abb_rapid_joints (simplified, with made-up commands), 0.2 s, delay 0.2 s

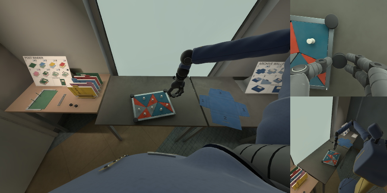R joints 103 52 -124 118 -65 -5 -125, 636 -325 86, 1 0 -100, 13 -99 0, 33, tips 0 -28 176, 15 28 178, -15 27 177. Torso joints 741. Base. Camera 130 -15 768, 60 -6 -80, -11 -99 0
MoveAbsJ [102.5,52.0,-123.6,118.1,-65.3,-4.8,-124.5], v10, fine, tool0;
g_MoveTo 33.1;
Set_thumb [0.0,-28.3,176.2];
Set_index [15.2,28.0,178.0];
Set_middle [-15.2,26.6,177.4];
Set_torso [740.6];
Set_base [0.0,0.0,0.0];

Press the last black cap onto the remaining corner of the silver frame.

MoveAbsJ [101.0,55.8,-123.8,132.6,-67.1,-11.9,-138.4], v400, fine, tool0;
g_MoveTo 18.6;
Set_thumb [0.0,-21.5,174.3];
Set_index [15.2,22.3,176.8];
Set_middle [-15.2,21.1,175.7];
